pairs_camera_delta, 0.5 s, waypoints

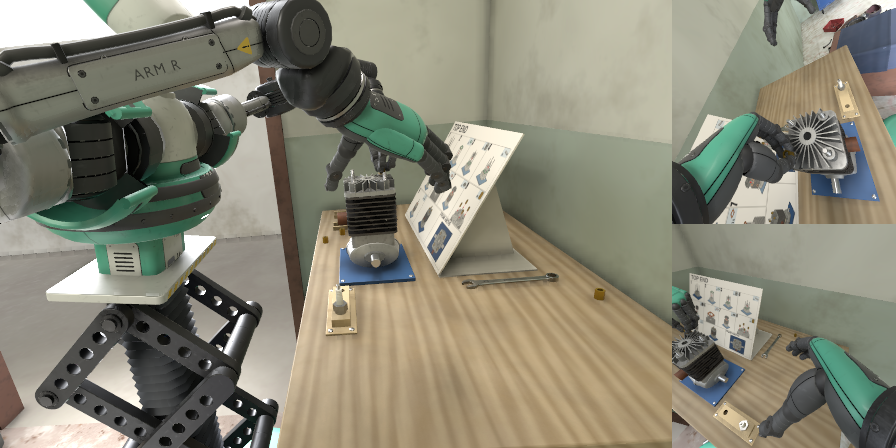R 58 -57 480, 0 61 79, 99 -13 10, 96, tips 15 -17 120, 21 111 121, 4 111 122, -13 112 119, -28 109 99. L 96 -123 809, 9 95 31, -39 -25 89, 3, tips 18 -38 123, 23 -57 124, 6 -55 124, -10 -40 63, -21 -40 57. Base. Camera 347, -9 -95 -30

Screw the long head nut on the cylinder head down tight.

R: position x=+0 y=+0 z=-1 rotation rx=+0.1 ry=+0.0 rz=+0.0 thumb thumb_x=+0 thumb_y=+0 thumb_z=+0 index index_x=+0 index_y=+1 index_z=-1 middle middle_x=+0 middle_y=-1 middle_z=+1 little little_x=+0 little_y=+0 little_z=+1 | L: position x=+0 y=-1 z=-3 rotation rx=+4.8 ry=+54.3 rz=+17.3 grip=-3 thumb thumb_x=-5 thumb_y=-23 thumb_z=-11 index index_x=-2 index_y=+13 index_z=-5 middle middle_x=+0 middle_y=+4 middle_z=-2 ring ring_x=+0 ring_y=+0 ring_z=-4 little little_x=+0 little_y=+0 little_z=-3 | base forward=+0 left=+0 turn_left=+0.0
